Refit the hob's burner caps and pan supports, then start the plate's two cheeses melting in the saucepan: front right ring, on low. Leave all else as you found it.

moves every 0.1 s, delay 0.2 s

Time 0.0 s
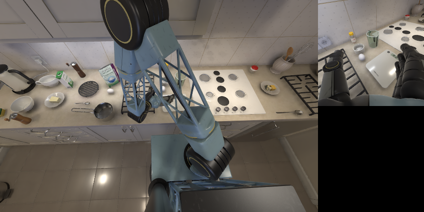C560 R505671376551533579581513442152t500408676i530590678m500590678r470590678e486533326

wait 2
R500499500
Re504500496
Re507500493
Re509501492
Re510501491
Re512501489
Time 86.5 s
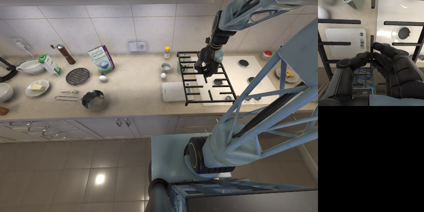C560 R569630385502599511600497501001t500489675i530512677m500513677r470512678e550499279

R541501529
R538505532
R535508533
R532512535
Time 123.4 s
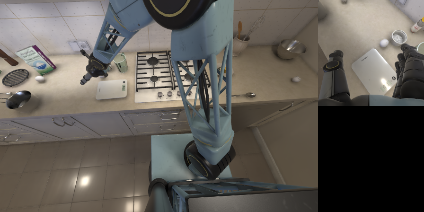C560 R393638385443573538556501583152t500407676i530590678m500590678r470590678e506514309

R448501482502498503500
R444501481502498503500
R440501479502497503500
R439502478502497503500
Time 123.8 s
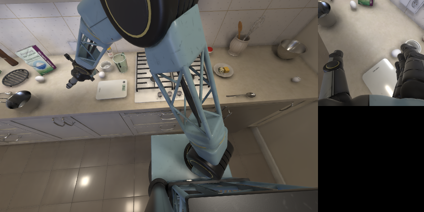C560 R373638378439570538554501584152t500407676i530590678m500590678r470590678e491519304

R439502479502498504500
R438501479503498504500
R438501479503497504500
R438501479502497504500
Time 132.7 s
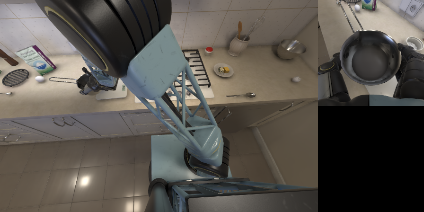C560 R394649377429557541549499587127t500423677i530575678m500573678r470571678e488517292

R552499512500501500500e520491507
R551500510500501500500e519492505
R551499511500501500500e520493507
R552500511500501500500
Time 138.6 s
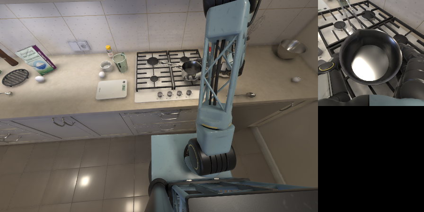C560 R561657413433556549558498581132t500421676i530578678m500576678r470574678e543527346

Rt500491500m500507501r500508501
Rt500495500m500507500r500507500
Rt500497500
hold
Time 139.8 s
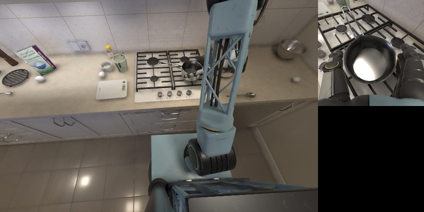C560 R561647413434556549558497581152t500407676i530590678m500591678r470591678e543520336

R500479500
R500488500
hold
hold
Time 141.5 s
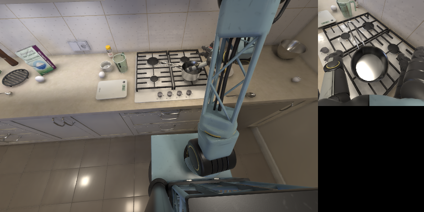C560 R561636413434556549558497581152t500407676i530621660m500591678r470620661e543515328

R514492504500499500500t500507500m500493500e501503504
R528490507499497499500t500510500m500490500r500503497e507508513
R541492511498493498500t500511500m500490500e515515525
R553493515498490498500t500509499m500490499e524523536
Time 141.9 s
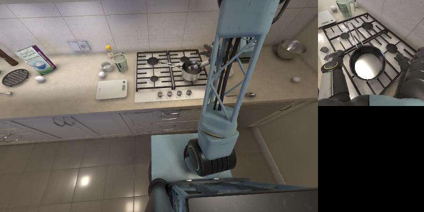C560 R566633414433557548557497582146t500414677i530624658m500583679r470620661e544516330

R561495517497488498500t500508499m500490499
R565496517497487497500t500507499m500490499
R566497517498487495500t500506500m500489500
R565500517499488494500t500507500m500489500
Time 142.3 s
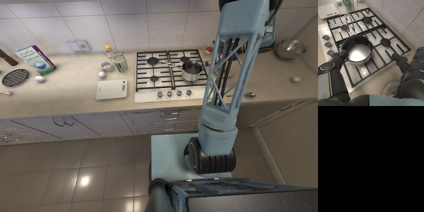C560 R586631420429561536545499589125t500424676i530623658m500572678r470620661e552523341

R564501517499488492500t500507500m500488501
R565504518499488491500t500508500m500488501
R565507517499488490500t500509500m500488500
R558519515500490491500t500509500m500488500
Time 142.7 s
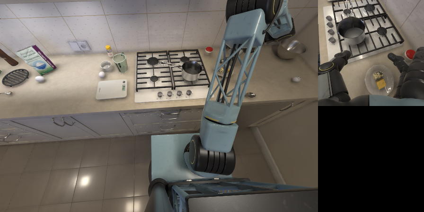C560 R613631426430569521527498596104t500431676i530623658m500558678r470620661e567538355

R546536512500494493500t500509500m500489500
R532547510500497496500t500509500m500495500
R521549507t500509500m500495500
R513541504t500509500
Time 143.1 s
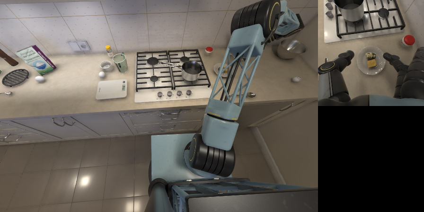C560 R635641432436576511514498599082t500440676i530623658m500545678r470621661e583555365

R508530502t500509500
R504517501t500511500
R501508500t500505499i500501499m500490498r500503497
Rt500501500i500502498m500499500r500504496
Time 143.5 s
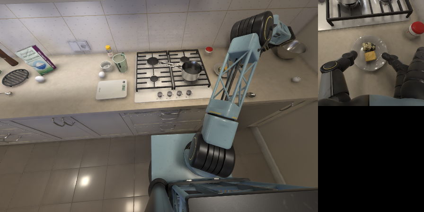C560 R640656433436576511514497599069t500450676i530623658m500542678r470621661e590566369

Rt500501500
Rt500503500r500503497
R500502501501498500500i500503497
R499507501501495500500r500503497
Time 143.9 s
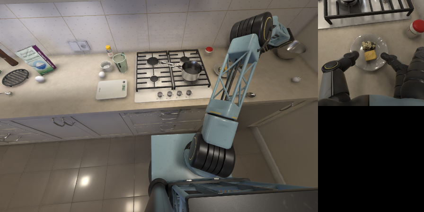C560 R640658433437577511514497599062t500454676i530623659m500540678r470619662e590567370

R498513502500492500500r500506495
R497518503500491500500
R497519502500493500500r500505496
R498518501500496500500r500503497
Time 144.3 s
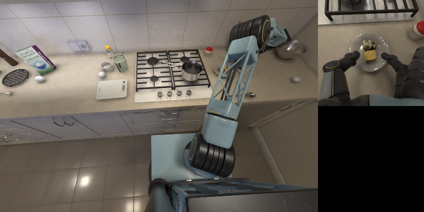C560 R640661434436577507506496600061t500456676i530622659m500540678r470620661e591570371

R499516500
R500515500
R500512500
R500506500
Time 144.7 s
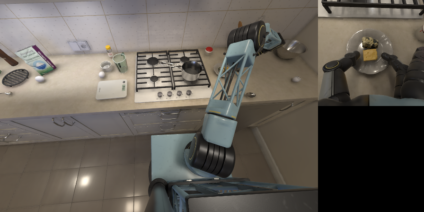C560 R639668434436576503501496600061t500456676i530622659m500540678r470624658e592576373

hold
hold
hold
Rt500503500i500502498m500496500
Rt500507500m500493500
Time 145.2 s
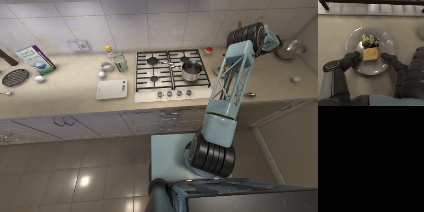C560 R639671434436577503501496600061t500457676i530622659m500540678r470624657e592577374

Rt500510500m500490500
Rt500512500m500488500
Rt500512500m500488500
Rt500512500m500494500
Rt500503499m500495498
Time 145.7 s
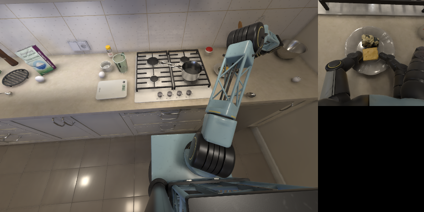C560 R639671434436577503501496600044t500465676i530621660m500531678r470624657e592577374

Rt500507498i500501499m500488497r500496504
Rt500508497i500496504m500484496r500493506
Ri500492506r500493506
R500497500i500491507r500492506
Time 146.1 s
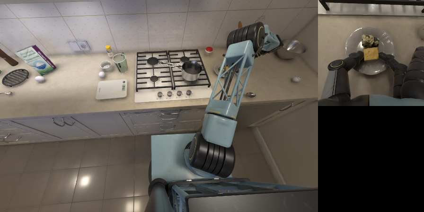C560 R639671434436577503501496600040t500467677i530621661m500531679r470623658e592577374

R500492500i500492506r500492506
R500486499502502499500i500492505r500492506
R499483498505506499500i500496503r500492505
R497478497508510499500i500497502r500492505
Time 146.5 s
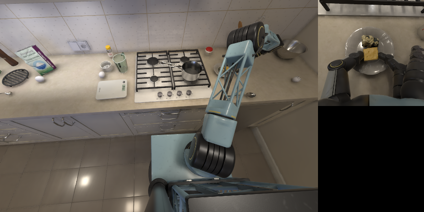C560 R639669434436577503501496600039t500468676i530611668m500530679r470613666e591575373

R496472497511514499500i500496502r500492505
R495468496513517498500i500499501r500492504
R495468496514518497500i500499501r500494503
R495472496513519497500i500497501
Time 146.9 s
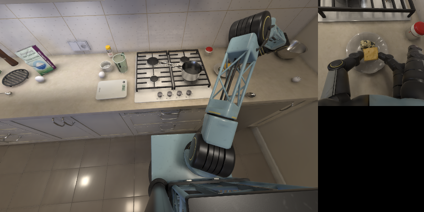C560 R638661434438576520514486598038t500468676i530606671m500529679r470605671e587564369

R495475497512520496500i500499500r500496502
R495477497511521495500i500502499r500496502
R495477497511521495500
R493479497511521495500r500497501
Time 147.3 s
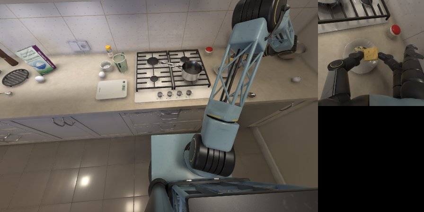C560 R637649433451572549538467586038t500468676i530601675m500529679r470599675e577545359

R490479496510521495500
R485479495508522495500
R482479495507522495500
R478482494505522496500
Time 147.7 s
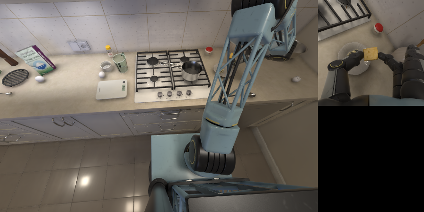C560 R635640432474564572559451565038t500468676i530606672m500529679r470595676e564529347

R475485494502522497500e468469454
R471489494500521497500e477469448
R467492492497520498500e484472446
R462496491494520500500e485477450
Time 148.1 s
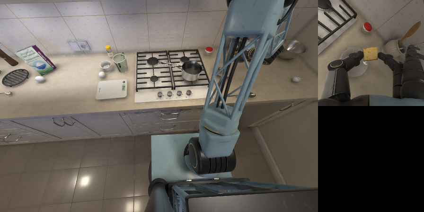C560 R627632430501559581573444540038t500468676i530606672m500529679r470594676e550516330

R457498492491520502500e484482457
R455499492489520503500e486487464
R459499492488518504500
R465498493488515505500
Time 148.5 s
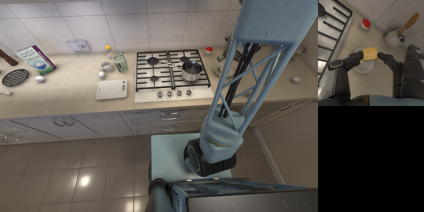C560 R613631426524564573582446521038t500468676i530606672m500529679r470594676e544506310

R469497495488513506500e514495485
R470497496487512507500e512497493
R467498496486512509500
R468498496485512511500
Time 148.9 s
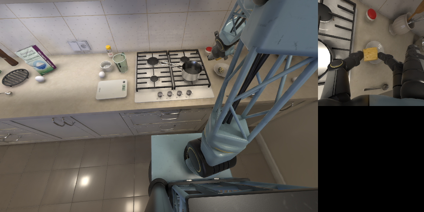C560 R599631422534577555589455509038t500468676i530606672m500529679r470594676e544503301

R468498496484512513500
R469498496484512515500
R470499497484511515500
R469500496484509516500
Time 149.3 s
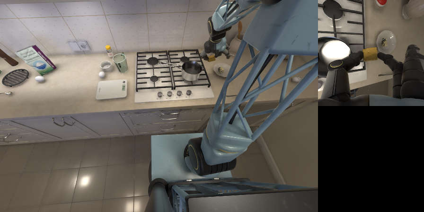C560 R586631418529590532595469500037t500468676i530606672m500528679r470594676e546503302

R465503495484507516500
R464505494487504513500
R465508494489502510500
R473507495492500507500
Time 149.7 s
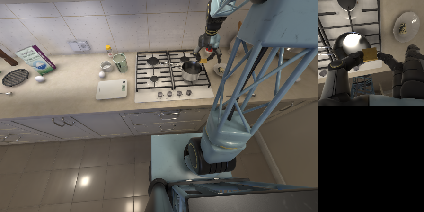C560 R570632414509599505599492490037t500468676i530606672m500528679r470594676e547507311

R481507498495499505500
R490504500
hold
R500499501
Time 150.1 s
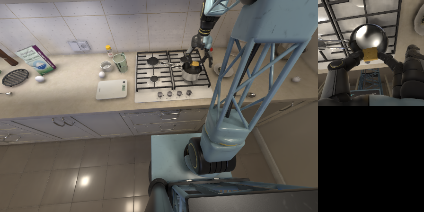C560 R559635411500600496600499491037t500468676i530606672m500528679r470594676e546508314

hold
hold
hold
R500511500499500500500
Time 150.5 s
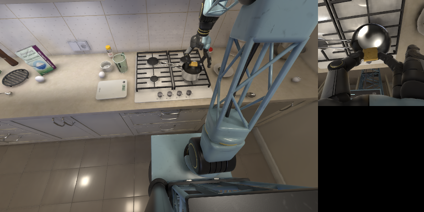C560 R558635411500600496600500491037t500468676i530606672m500528679r470594676e546508314

R500522500
R500530500499500501500
R500530499
R500528499
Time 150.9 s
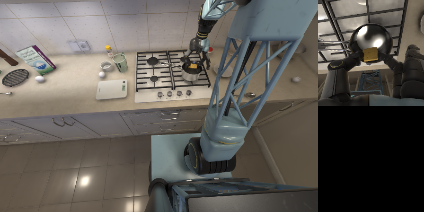C560 R558641411500600494600500491037t500468676i530606672m500528679r470594676e546509317

R500524500
R500518500
R500513499
R499507500
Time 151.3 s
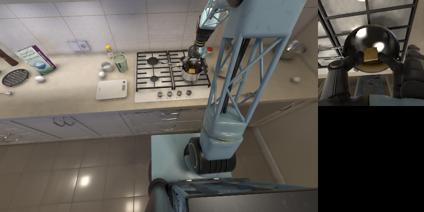C560 R559652411499600494600500491037t500468676i530606672m500528679r470594676e546513324

hold
R500499500
hold
Ri500502498m500488496r500501500
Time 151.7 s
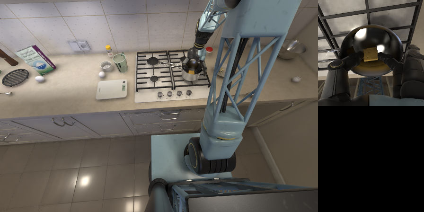C560 R558654411499600494600500491037t500468676i530606672m500528679r470594676e546513325

Rt500505499i500505496m500492498r500508496
Rt500500499i500515489m500500499r500517491
Rt500497500i500515489m500505500r500522486
Rt500497499m500505499r500520486
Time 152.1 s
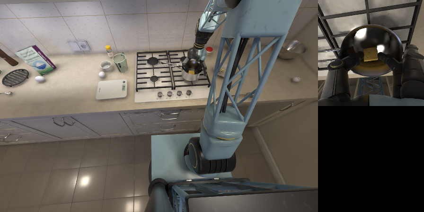C560 R558654411499600494600500491039t500467676i530607671m500529679r470602673e546513325

Rt500497500i500506495r500515488
Rt500498500i500507494r500509493
Rt500499500
R501499500
